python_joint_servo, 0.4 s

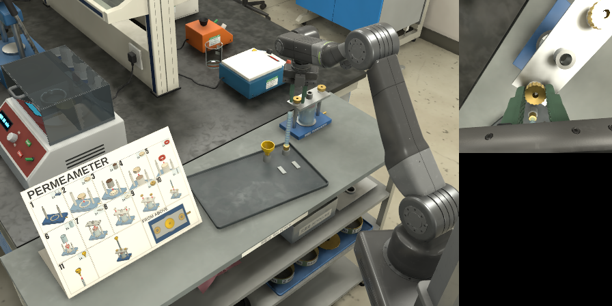R joints -27 51 56 0 73 -140, 654 230 144, 0 0 -100, -22 -98 -1, 27. Torso joints 478. Base. Camera -778 572 1140, 76 -6 -65, -7 -100 1
arm.servo_j([-0.469, 0.884, 0.977, 0.004, 1.276, -2.452])
arm.gripper.move(0.027)
torso.move(0.478)
base.move(0.000, 0.000, 0.000)

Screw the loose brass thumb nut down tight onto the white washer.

arm.servo_j([-0.471, 0.883, 0.979, 0.000, 1.273, -1.594])
arm.gripper.move(0.021)
